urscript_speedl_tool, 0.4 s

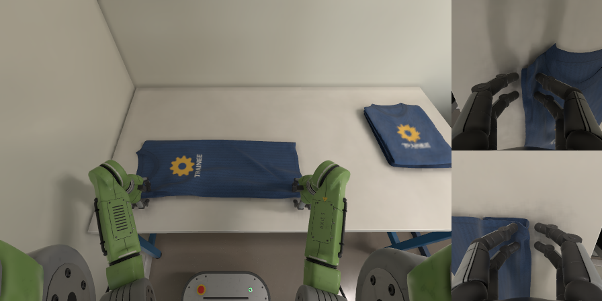R 275 760 317, 0 98 21, 0 21 -98, 26, tips 19 -22 147, 18 21 147, -18 21 147, -18 -21 147. L -308 760 320, 0 98 22, 0 -22 98, 26, tips 19 21 147, 18 -21 147, -18 -21 147, -18 21 147. Base. Head 0 56. Camera 786, 0 83 56, 100 0 0

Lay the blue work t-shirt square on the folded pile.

speedl(in_tool([0.000, 0.013, -0.003, -0.19, 0.00, -0.01]), a=5) # right
rq_move(180) # right
set_thumb([0.000, -0.007, 0.000]) # right
set_index([0.000, 0.009, 0.000]) # right
set_middle([0.000, 0.008, 0.000]) # right
set_ring([0.000, -0.009, 0.000]) # right
speedl(in_tool([0.000, -0.013, -0.004, 0.19, 0.00, 0.00]), a=5) # left
rq_move(180) # left
set_thumb([0.000, 0.010, 0.000]) # left
set_index([0.000, -0.010, 0.000]) # left
set_middle([0.000, -0.010, 0.000]) # left
set_ring([0.000, 0.009, 0.000]) # left
set_base([0.000, 0.000, 0.000])
set_head([0.00, 0.00])
